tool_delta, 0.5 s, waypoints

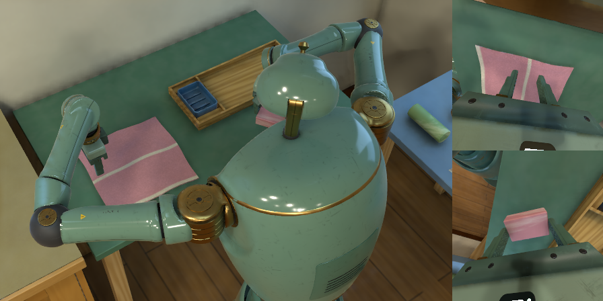R 148 1239 1096, 1 100 2, -93 0 36, 81. L -330 1240 912, 0 100 0, -52 0 85, 40. Base. Camera 2169, 1 79 61, 100 -1 0

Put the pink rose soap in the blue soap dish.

R487691481499500557490 L500500500 B500500500
